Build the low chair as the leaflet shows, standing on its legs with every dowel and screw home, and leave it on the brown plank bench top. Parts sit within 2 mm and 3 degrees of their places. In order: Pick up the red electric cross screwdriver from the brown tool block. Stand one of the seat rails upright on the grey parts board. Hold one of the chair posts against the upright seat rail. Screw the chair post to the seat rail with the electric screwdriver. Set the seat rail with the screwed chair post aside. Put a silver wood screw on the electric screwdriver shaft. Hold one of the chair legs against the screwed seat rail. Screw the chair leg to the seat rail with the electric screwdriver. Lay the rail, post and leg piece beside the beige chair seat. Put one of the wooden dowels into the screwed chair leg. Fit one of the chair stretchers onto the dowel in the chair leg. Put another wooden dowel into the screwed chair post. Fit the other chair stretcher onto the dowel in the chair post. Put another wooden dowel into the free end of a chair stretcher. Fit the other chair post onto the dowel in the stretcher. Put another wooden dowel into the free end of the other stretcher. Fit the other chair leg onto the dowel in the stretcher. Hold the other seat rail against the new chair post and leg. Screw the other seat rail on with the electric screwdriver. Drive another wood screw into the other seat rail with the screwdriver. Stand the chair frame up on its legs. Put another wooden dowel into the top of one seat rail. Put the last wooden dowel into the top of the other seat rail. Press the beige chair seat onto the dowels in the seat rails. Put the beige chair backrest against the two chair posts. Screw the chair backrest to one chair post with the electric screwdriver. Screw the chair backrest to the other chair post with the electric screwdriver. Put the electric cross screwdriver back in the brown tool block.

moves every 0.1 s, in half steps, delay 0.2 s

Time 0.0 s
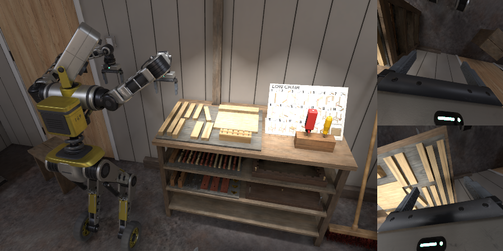C532 R460651583500600500404500527110e463586512 L374648621500600500404500527110e303609623

hold
R500496500 L500496500
R500486500e500486500 L500486500e500486500
R500470500e500468500 L500470500e500470500
R500458500e500458500 L500458500e500458500
R500450500e498456499 L500450500e501454498
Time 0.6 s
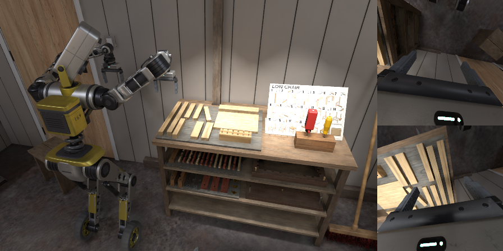C532 R460648583500600500404500527110e463583512 L374645621500600500404500527110e303605623

R500450500e498458499 L500452500e501456498
R500458500e500460500 L500458500e500460500
R500460500e500460500 L500458500e500458500
R500460500e500460500 L500460500e500460500
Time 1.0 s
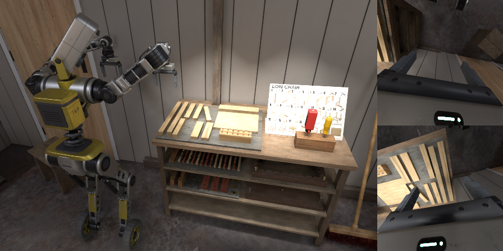C532 R460637583500600500404500527110e462573512 L374634621500600500404500527110e303595623

R500462500e500460500 L500462500e500462500
R500462500e500460500 L500462500e500462500
R500460500e500460500 L500462500e500460500
R500460500e500460500 L500462500e500460500
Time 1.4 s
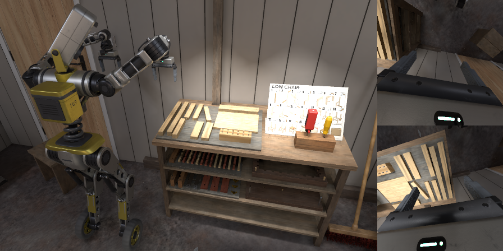C532 R460628583500600500404500527110e462564512 L374625621500600500404500527110e303587623

R500466500e502462501 L500466500e499462502
R500478500e503468503 L500476500e499470502
Re502484501
hold
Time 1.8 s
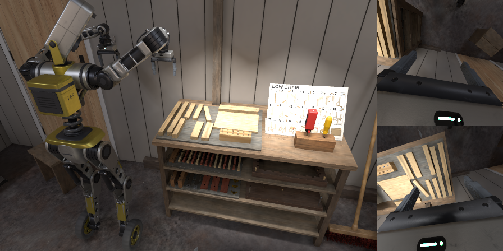C532 R460621583500600500404500527110e463556512 L374618621500600500404500527110e303578623

hold
hold
hold
R497496513505496497500
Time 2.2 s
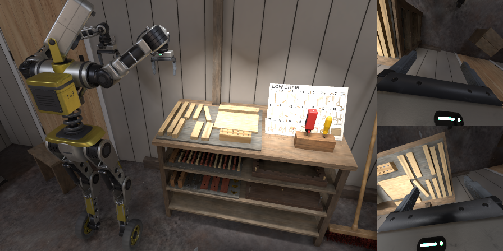C532 R460621583500600500404500527110e463556512 L374618621500600500404500527110e303578623

R496496527513492490500
R501494540529480477500
R508490548542470467500
R512488549549462462500
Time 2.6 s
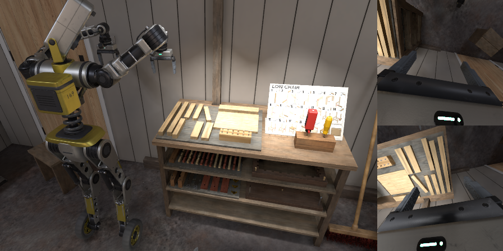C532 R460620589509599512402506519110e462555511 L374618621500600500404500527110e303578623

R512488546552458462500
R508488540552456462500e514552445
R505488538548454459500e507548447
R499490536547452458500e501540452
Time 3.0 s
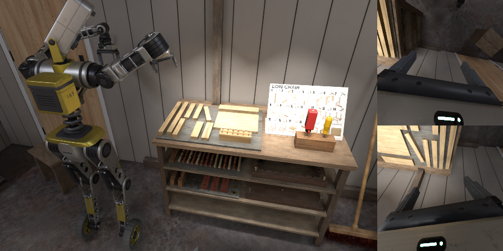C532 R463618599525581553405532496110e465564500 L374618621500600500404500527110e303578623

R496490533547450458500
R494490529544450459500
R492494522541450459500
R489496517537452461500
